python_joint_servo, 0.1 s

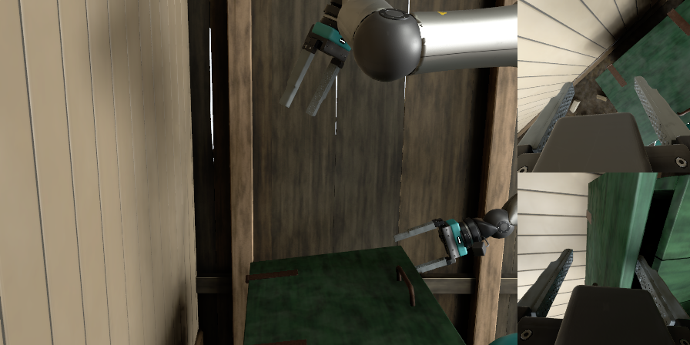R joints 15 34 -68 73 -141 -19 -94, 394 -40 505, 67 66 -34, -24 -24 -94, 80. L joints 72 68 -51 121 68 -113 48, 392 336 889, 30 31 -90, 17 -95 -27, 80. Torso joints 70. Camera -267 1071 992, 70 -68 -22, -69 -72 -1
right.servo_j([0.258, 0.598, -1.183, 1.273, -2.459, -0.330, -1.639])
right.gripper.move(0.080)
left.servo_j([1.256, 1.194, -0.890, 2.115, 1.186, -1.974, 0.841])
left.gripper.move(0.080)
torso.move(0.070)

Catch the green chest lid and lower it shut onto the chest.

right.servo_j([0.271, 0.563, -1.223, 1.178, -2.474, -0.399, -1.613])
left.servo_j([1.256, 1.196, -0.889, 2.118, 1.188, -1.974, 0.843])
